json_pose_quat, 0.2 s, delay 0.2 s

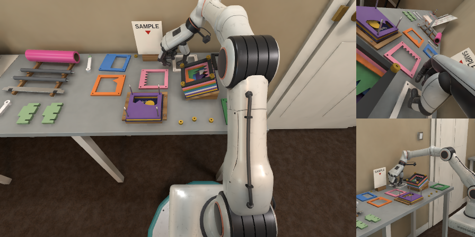R 717 175 796, 9 0 -100, -5 100 0, 10, tips 24 44 155, 25 89 157, 9 62 105, -14 57 94, -30 55 85. Base. Head 0 54. Camera 15 157 1329, 58 0 -81, 0 -100 0
{"arm": {"position": [0.717, 0.175, 0.796], "rotation": [0.046, -0.025, 0.999, 0.001], "gripper": 0.010, "thumb": [0.024, 0.044, 0.155], "index": [0.025, 0.089, 0.157], "middle": [0.009, 0.062, 0.105], "ring": [-0.014, 0.057, 0.094], "little": [-0.030, 0.055, 0.085]}, "base": [0.000, 0.000, 0.000], "head": [-0.001, 0.949]}

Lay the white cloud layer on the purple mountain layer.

{"arm": {"position": [0.716, 0.175, 0.779], "rotation": [0.047, -0.025, 0.999, 0.001], "gripper": 0.009, "index": [0.025, 0.089, 0.156], "little": [-0.030, 0.056, 0.084]}}
